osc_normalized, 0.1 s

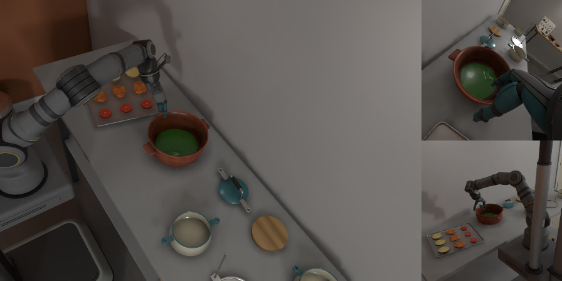R 556 24 130, 19 14 -97, -19 -97 -18, 46, tips 13 0 105, 13 80 106, 5 37 62. Base. Camera 51 -738 1082, 46 44 -77, 80 -58 15

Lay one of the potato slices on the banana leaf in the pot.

[0.010, 0.131, -0.013, -0.010, -0.039, 0.106, -0.24, 0.000, 0.000, 0.000, 0.000, 0.000, 0.000, 0.000, 0.000, 0.000, 0.000, 0.000, 0.000]
